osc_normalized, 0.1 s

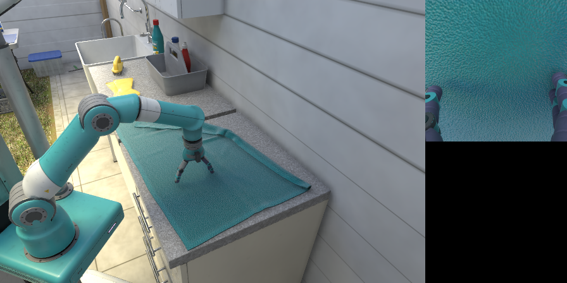R 378 339 901, 0 0 -100, 71 70 0, 106, tips 0 -64 122, 10 62 123, -10 63 123. Camera 671 -350 1578, -25 77 -58, 95 31 0

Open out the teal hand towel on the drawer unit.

[0.031, -0.060, -0.020, 0.000, 0.000, 0.000, -1.00, 0.000, 0.000, 0.000, 0.000, 0.000, 0.000, 0.000, 0.000, 0.000]
